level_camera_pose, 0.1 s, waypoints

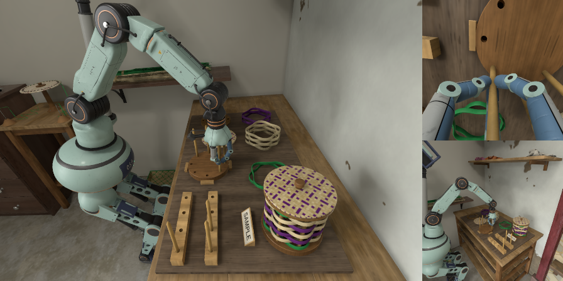R -11 496 595, 0 100 0, 44 0 90, 5, tips 0 -10 146, 10 5 146, -9 5 147. Base. Camera 591, -5 56 82, 100 9 0
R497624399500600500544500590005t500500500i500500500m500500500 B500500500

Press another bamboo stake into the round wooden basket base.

R497627399501600501545499589000t500508496i490493494m510495495
